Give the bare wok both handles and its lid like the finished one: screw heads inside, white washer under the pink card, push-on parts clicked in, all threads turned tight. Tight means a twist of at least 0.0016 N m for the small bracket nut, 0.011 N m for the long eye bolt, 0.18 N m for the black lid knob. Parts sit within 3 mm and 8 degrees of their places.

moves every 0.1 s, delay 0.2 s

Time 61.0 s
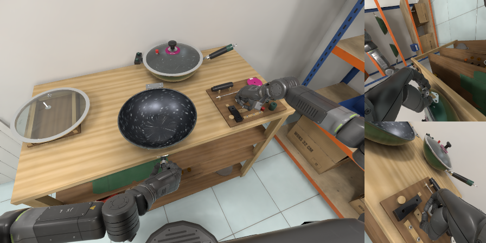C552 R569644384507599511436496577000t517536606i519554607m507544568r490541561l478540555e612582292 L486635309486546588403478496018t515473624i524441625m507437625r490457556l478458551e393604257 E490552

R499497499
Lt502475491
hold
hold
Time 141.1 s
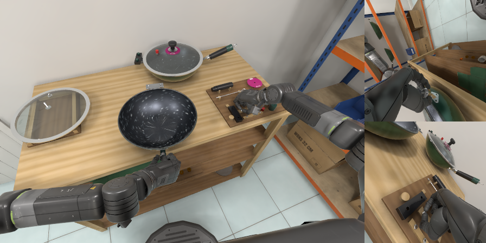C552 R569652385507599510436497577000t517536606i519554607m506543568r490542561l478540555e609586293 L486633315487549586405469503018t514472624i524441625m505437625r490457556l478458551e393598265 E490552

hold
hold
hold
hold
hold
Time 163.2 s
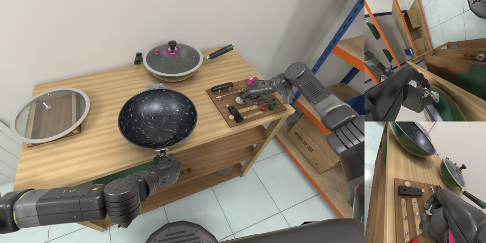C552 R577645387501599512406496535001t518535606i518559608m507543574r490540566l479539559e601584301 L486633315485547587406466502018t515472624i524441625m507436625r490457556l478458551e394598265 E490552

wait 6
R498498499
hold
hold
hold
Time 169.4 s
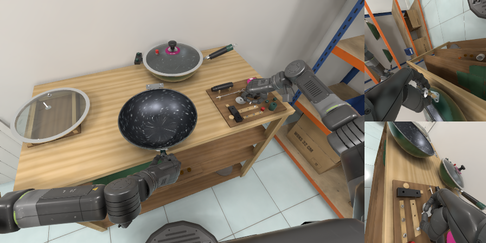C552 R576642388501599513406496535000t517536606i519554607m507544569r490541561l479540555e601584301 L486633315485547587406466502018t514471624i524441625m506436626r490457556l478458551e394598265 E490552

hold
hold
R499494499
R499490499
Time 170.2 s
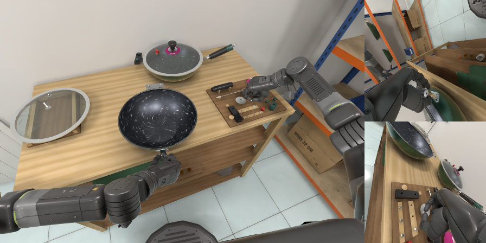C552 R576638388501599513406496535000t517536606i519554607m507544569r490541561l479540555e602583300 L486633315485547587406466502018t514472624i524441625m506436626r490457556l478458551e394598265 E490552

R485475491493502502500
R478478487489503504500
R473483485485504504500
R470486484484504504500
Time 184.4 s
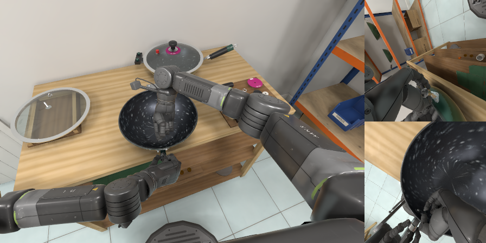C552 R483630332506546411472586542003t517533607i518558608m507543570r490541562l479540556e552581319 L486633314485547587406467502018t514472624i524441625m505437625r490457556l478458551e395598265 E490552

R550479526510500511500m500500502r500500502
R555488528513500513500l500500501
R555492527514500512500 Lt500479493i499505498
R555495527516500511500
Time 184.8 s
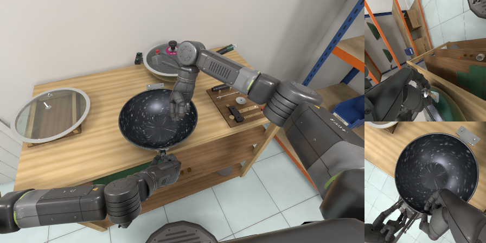C552 R500617343501554416464579550002t517534607i518559608m507543573r490540565l478539559e568575320 L486633314485547587406467502018t514472624i524441625m505437625r490457556l478458551e395599265 E490552

R554497527518499509500e546496482
R555500527519499507500e543495481
R554501527520499506500e539495480
R553503526520498504500
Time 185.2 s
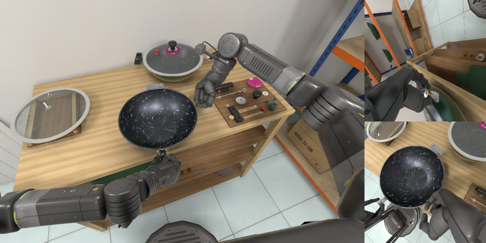C552 R525616357491574433451556568002t517534607i518559608m507543574r490540566l478539559e593573312 L486633314485547587406466502018t515472624i524441625m505437625r490457556l478458551e394599265 E490552

R552505526521498502500
R553508526521498499500
R552509525522498497500
R550511525522497496500
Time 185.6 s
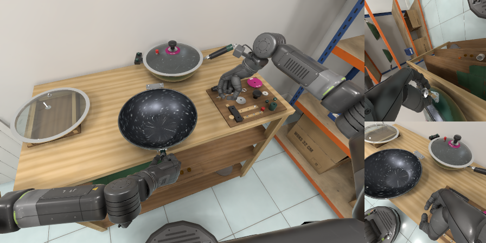C552 R544618368488588453447534578002t517534607i518559608m507543574r490540566l478539559e603573305 L486633315485547587406466502018t515472624i524441625m505437625r490457556l478458551e394598265 E490552

R550513525522497494500
R549515524521498492500
R545517522520498491500
R538522519517498492500e506504491
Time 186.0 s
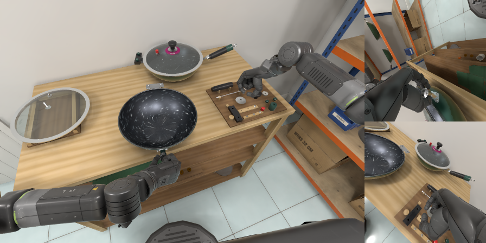C552 R567623380494598483445512583002t517534607i518559608m507543574r490540566l478539559e612573297 L486633315485547587406466502018t515472624i524441625m505437625r490457556l478458551e394598266 E490552

R530528515513498493500
R516531508508499495500
R505533503
R500526500
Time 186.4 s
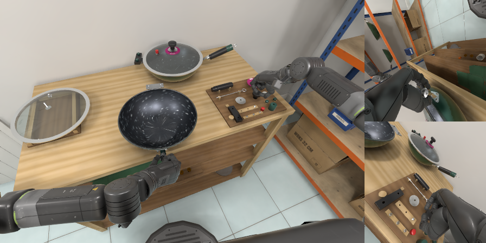C552 R584633390506600507444498583002t517534607i518559608m507543574r490540566l478539559e614575293 L486633315485547587406466502018t515472624i524441625m505437625r490457556l478458551e394598265 E490552

R499518499
R499508499
hold
hold
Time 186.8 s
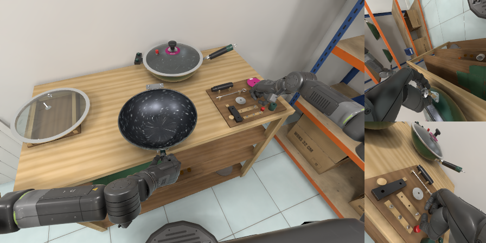C552 R586645391508599510443497582002t517534607i518559608m507543574r490540566l478539559e611580293 L486633315485547587406466502018t515472624i524441625m505437625r490457556l478458551e394598265 E490552

hold
R499499499
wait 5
R498498499
R497498499
R498498499
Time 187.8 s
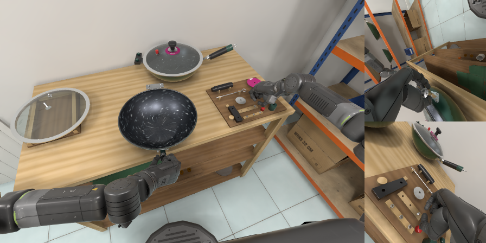C552 R586646391508599510443497582002t517534607i518559608m507543574r490540566l478539559e611581293 L486633315485547587406466502018t515472624i524441625m505437625r490457556l478458551e394599265 E490552

hold
hold
R500501499t500498500i499503500
R500504499
R499508499
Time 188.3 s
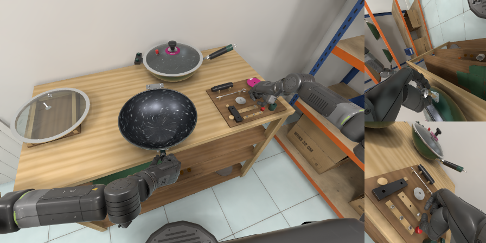C552 R585646391508599510443497582002t517534607i518559608m507543574r490540566l478539559e611581293 L486633315485547587406466502018t515472624i524441625m505437625r490457556l478458551e394599265 E490552

R499510499499501499500
R499509499
R499506500
R500505499
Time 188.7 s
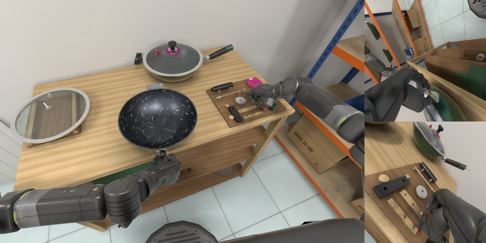C552 R585650390509599508444498583005t517533607i518562608m507543574r490540566l478539559e610582294 L486633315485547587406466502018t515472624i524441625m505437625r490457556l478458551e394599265 E490552

R500503499
hold
hold
hold
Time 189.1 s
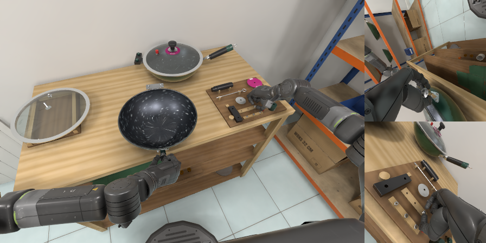C552 R586652390509599508444498583005t517533607i518562608m507543574r490540566l478539559e609584294 L486633315485547587406466502018t515472624i524441625m505437625r490457556l478458551e394599265 E490552

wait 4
Rt500505500i501494500
hold
Ri501494499
Ri500494499
Rt500498499i500498499 Lt501479493i499506498
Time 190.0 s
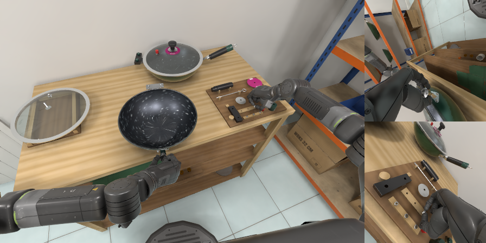C552 R586652390509599508444498583000t517537607i519557609m507543574r490540566l478539559e609584294 L486633315485547587406466502018t515472624i524441625m505437625r490457556l478458551e394599265 E490552

R499499499t501499498m500500498r500500498l501500498
Rt501502498i501497499m500500497r500500497
Rm500500497r500500497l501500497
R499499499i500498499m500500497r500500497
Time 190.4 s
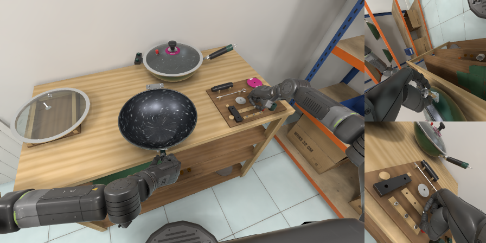C552 R586652391509599508444498583000t518535606i519555608m507543573r490540565l479539558e609584294 L486633315485547587406466502018t515472624i524441625m505437625r490457556l478458551e394599265 E490552

R499500499i500498499r500501498l500501498
Rm500500498r500501498
hold
hold
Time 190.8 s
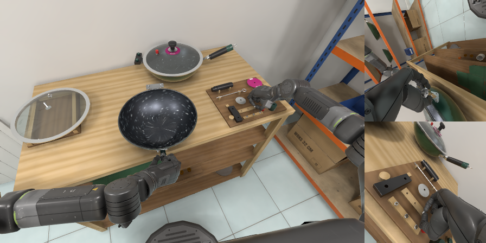C552 R586652391509599509444498583000t518536606i519554608m507543569r490540562l479540555e609584294 L486633315485547587406466502018t515472624i524441625m505437625r490457556l478458551e394599265 E490552

hold
hold
hold
hold
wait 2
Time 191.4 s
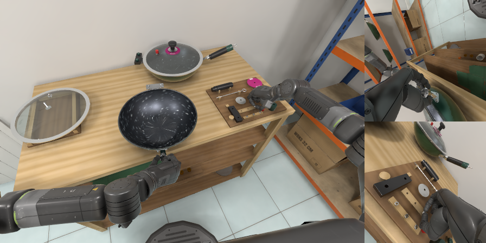C552 R586652391509599508444498583000t518536606i519554608m507543569r490541561l479540555e609584294 L486633315485547587406466502018t515472624i524441625m505437625r490457556l478458551e394599265 E490552

hold
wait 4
R499497499
R499496499
R499493500
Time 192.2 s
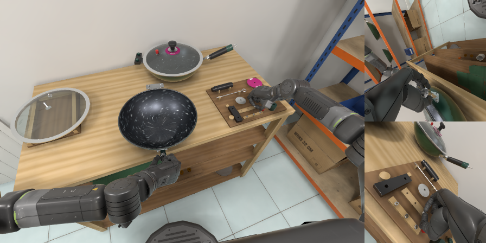C552 R586652391509599508444498583000t518536606i519554608m507543569r490541561l479540555e609584294 L486633315485547587406466502018t515472624i524441625m505437625r490457556l478458551e394599266 E490552

R500491500
R500488499
R499486499
R499484499
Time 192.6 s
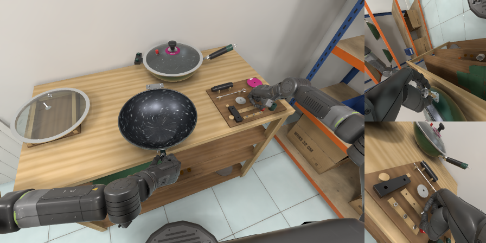C552 R585650390509599508444498583000t518536606i519553608m507543569r490541561l479540555e609583294 L486633315485547587406466502018t515472624i524441625m505437625r490457556l478458551e394598265 E490552

R499484499
R499486499
R499488500
hold
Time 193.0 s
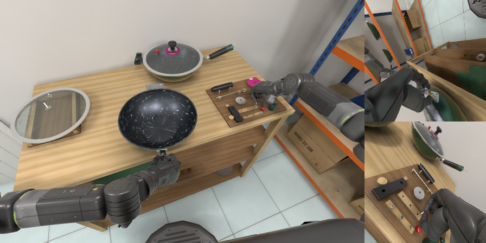C552 R585645390509599508444498583000t518536606i519554608m507543569r490541561l479540555e611581293 L486633315485547587406466502018t515472624i524441625m505437625r490457556l478458551e394598265 E490552

hold
hold
R499498499
hold
hold
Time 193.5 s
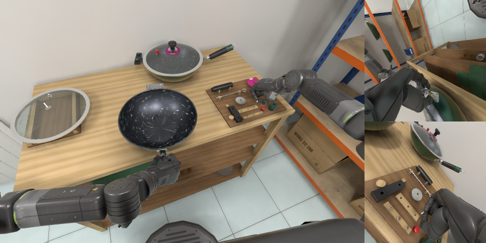C552 R585642391509599508444498583000t518536606i519554608m507543569r490541561l479540555e612580293 L486633315485547587406466502018t515472624i524441625m505437625r490457556l478458551e394598265 E490552

hold
R500495499
R500491499
R499485499
R498481499
R497477497499500501500
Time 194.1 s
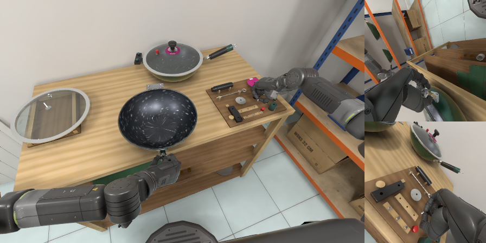C552 R586640391509599508444498583000t518536606i519554608m507543569r490541561l479540555e612579293 L486633315485547587406466502018t515472624i524441625m505437625r490457556l478458551e394598265 E490552

R494474495497500502500
R486475492494500503500
R477479488490499505500
R472483485487499506500
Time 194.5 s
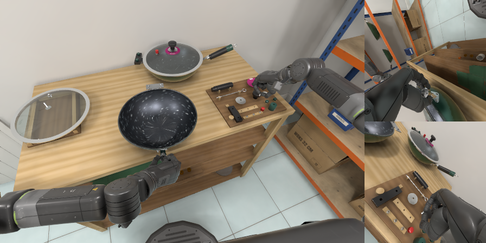C552 R584631389507600506444499583000t518536606i519554608m507543569r490541561l479540555e614576293 L486633315485547587406466502018t515472624i524441625m505437625r490457556l478458551e394598265 E490552

R470486483486499506500
R469487483486499506500
R469488483487499505500
R469489483487499504500e491496511
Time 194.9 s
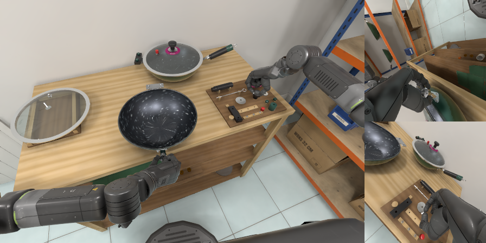C552 R572624383499599488443509581000t518536606i519554608m507543569r490541561l479540555e612574296 L486633315485547587406466502018t515472624i524441625m505437625r490457556l478458551e394598265 E490552

R469491482486499503500e490496511
R468491483486499503500
R468491483486499502500
R469492483487499500500
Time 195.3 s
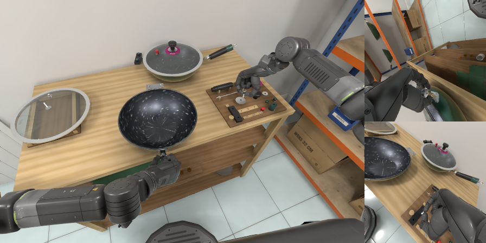C552 R559620375493595469441521578000t518536606i519554608m507543569r490541561l479540555e609573300 L486633315485547587406466502018t515472624i524441625m505437625r490457556l478458551e394598265 E490552

R468493482487498499500
R467494481487498499500
R467495482487498498500
R467496482488498497500
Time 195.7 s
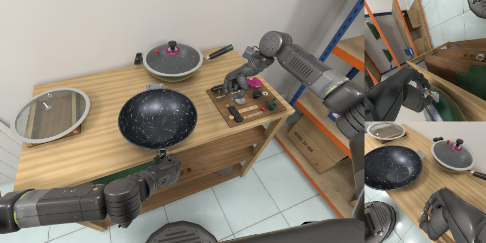C552 R546618367494587451439536571000t518536606i519554608m507543569r490541561l479540555e602573306 L486633315485547587406466502018t515472624i524441625m505437625r490457556l478458551e394599265 E490552

R466497482488498496500 Lt499479493i498507497
R467497481488499495500
R467498481489499494500e476498513
R467499481490498493500e474497513
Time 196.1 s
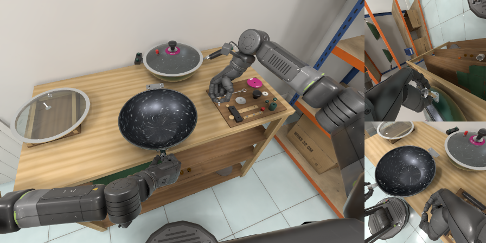C552 R533616360499577436440551562000t518536606i519554608m507543569r490541561l479540555e593574311 L486633315485547587406466502018t515472624i524441625m505437625r490457556l478458551e394599265 E490552

R467499481490498493500
R467501481490498492500
R466502481491498491500
R466502481492498491500
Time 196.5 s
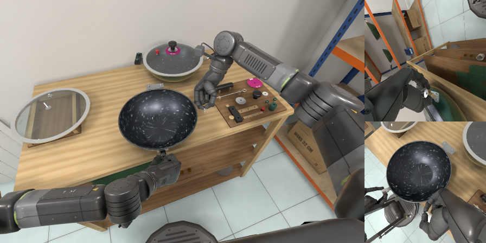C552 R519616351508566425444565551000t518536606i519554608m507543569r490541561l479540555e583573317 L486633315485547587406466502018t515472624i524441625m505437625r490457556l478458551e394599265 E490552

R468503481493499490500
R470504482494499490500
R471505483495498490500
R473508484496498492500
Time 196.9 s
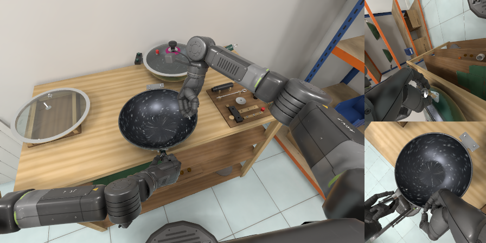C552 R506617344518555418453578542000t518536606i519554608m507543569r490541561l479540555e569574320 L486633314485547587406466502018t515472624i524441625m505437625r490457556l478458551e394599265 E490552

R476512485497499494500e473498503
R480516487498500495500e480497501
R484517491e483501500
R487519492e487506498
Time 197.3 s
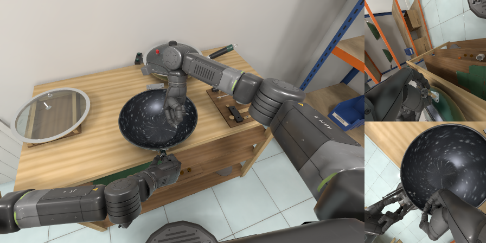C552 R496621337526547416462585536000t518536606i519554608m507543569r490541561l479540555e556574322 L486633314485547587406466502018t514472624i524441625m505437625r490457556l478458551e395599265 E490552

R489519493500500500500
R491518494
R491516494 Lt500479493i499506498
R493513494
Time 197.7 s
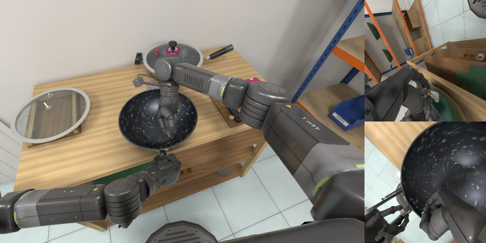C552 R490629335526546415463586535000t518536606i519554608m507543569r490541561l479540555e550576321 L486633314485547587406466502018t514472624i524441625m505437625r490457556l478458551e395599265 E490552

R495511493
R499508493
R501505493
R503502495
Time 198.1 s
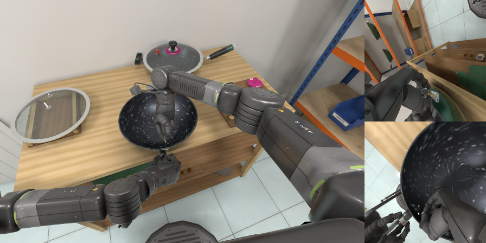C552 R487635332526546415463586535000t518536606i519554608m507543569r490541561l479540555e547579319 L486633314485547587406466502018t515472624i524441625m505437625r490457556l478458551e395599265 E490552

R502500496
R501500497
hold
hold
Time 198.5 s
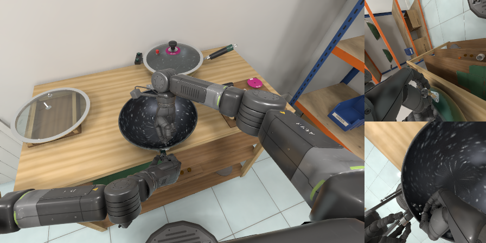C552 R488636331526546415463586536000t518536606i519554608m507543569r490541561l479540555e548580319 L486633314485547587406466502018t515472624i524441625m505437625r490457556l478458551e394599265 E490552

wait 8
R502499499
hold
hold
hold
L500499499500501499500
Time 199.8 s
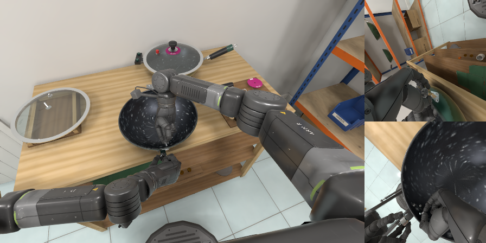C552 R488636330526546415463586536000t518536606i519554608m507543569r490541561l479540555e549580319 L486633314485547587406466502018t515472624i524441625m505437625r490457556l478458551e395599265 E490552

L499498499500501498500
L499498499500501497500
L500498498500501497500
hold
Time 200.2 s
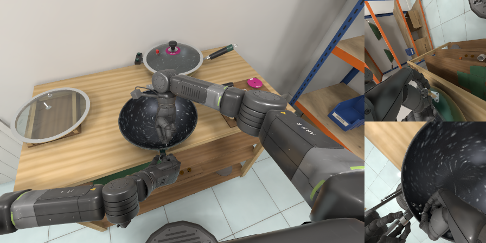C552 R488636330526546415463586536000t518536606i519554608m507543569r490541561l479540555e549580319 L486633314487547587405468503018t515472624i524441625m505437625r490457556l478458551e394598265 E490552

hold
Rt500502500i500497498
hold
hold
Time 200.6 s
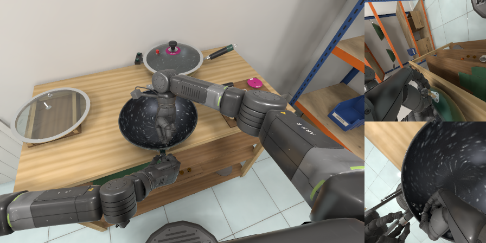C552 R488636330526546415463586536000t518536606i519554608m507543569r490541561l479540555e549580319 L486633314489548587405470504018t515472624i524441625m505437625r490457556l478458551e392598264 E490552

hold
hold
R501500498 Lt501479493m500517492
R502501496
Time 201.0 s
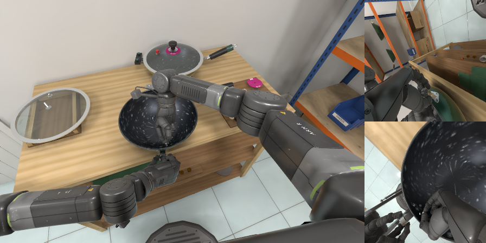C552 R488636330526546415463586536000t517536607i519553607m507543568r490541561l479540555e549580319 L486633314489548587405470504018t515472624i524441625m505437625r490457556l478458551e392598264 E490552

R502501495
R502501496
R501500497499500500500
hold
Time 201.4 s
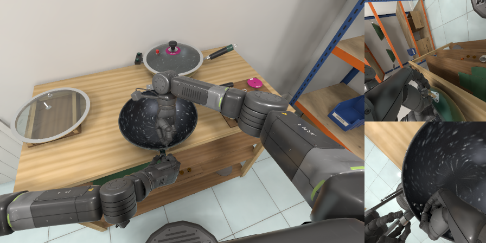C552 R488637329526546415463586536000t517536607i519553607m507543568r490541561l479540555e550581319 L486633314489548587405470504018t515472624i524441625m506437625r490457556l478458551e392598264 E490552

hold
hold
hold
Rt500503498i500498499
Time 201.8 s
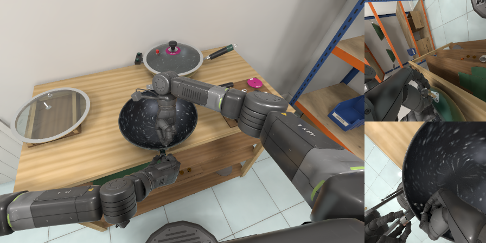C552 R488637329526546415463586535000t517536607i519553607m507543568r490541561l479540555e550581319 L486633314489548587405470504018t515472624i524441625m506437625r490457556l478458551e392598264 E490552

hold
hold
hold
L501499500501500501500
R501499500499501500500
